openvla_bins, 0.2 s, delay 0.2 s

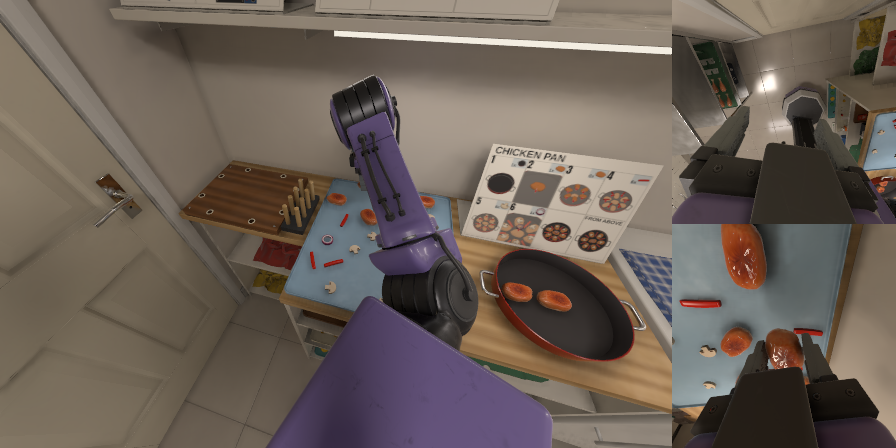R 109 -153 829, 17 67 72, 18 -74 65, 49. L -546 196 102, 0 66 75, 58 -61 54, 94. Base. Head -54 49. Camera 612, 0 -66 -75

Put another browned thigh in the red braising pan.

149 149 109 128 141 143 119 128 128 128 128 128 128 255 128 128 128 128 128
